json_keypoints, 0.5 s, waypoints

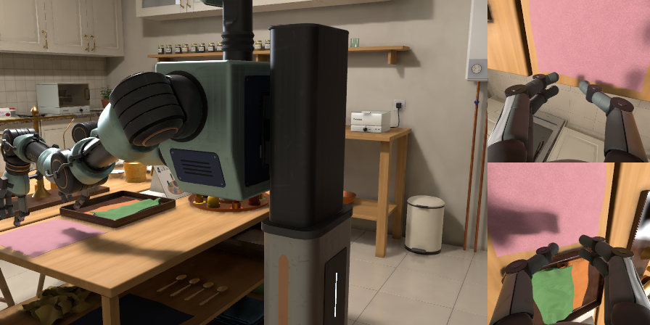R 750 -99 848, 37 3 -93, 93 0 37, 30, tips 0 -24 146, 12 23 146, -12 23 147. L 750 98 847, 36 -3 -93, -93 0 -36, 30, tips 0 24 145, 12 -23 147, -12 -23 147. Base. Camera -483 797 1226, 54 -82 -18, -84 -55 0
{"right": {"points": [705.5, -103.0, 959.0, 726.7, -99.0, 838.3, 773.4, -98.9, 857.0], "thumb": [0.0, -24.2, 145.9], "index": [11.5, 23.4, 146.4], "middle": [-11.5, 22.9, 146.8]}, "left": {"points": [706.3, 101.9, 958.6, 726.3, 98.5, 837.7, 773.2, 98.3, 855.9], "thumb": [0.0, 24.4, 145.3], "index": [11.5, -22.9, 146.9], "middle": [-11.5, -23.2, 147.1]}, "base": [0.0, 0.0, 0.000]}

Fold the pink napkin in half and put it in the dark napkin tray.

{"right": {"points": [701.5, -109.5, 897.9, 723.1, -106.7, 777.2, 769.7, -106.9, 796.0], "thumb": [0.0, -24.2, 146.0], "index": [11.5, 23.8, 146.3], "middle": [-11.5, 23.2, 146.9]}, "left": {"points": [703.1, 93.9, 899.2, 723.7, 91.1, 778.3, 770.6, 90.8, 796.8], "thumb": [0.0, 24.7, 145.9], "index": [11.5, -22.8, 147.0], "middle": [-11.5, -23.1, 147.1]}}
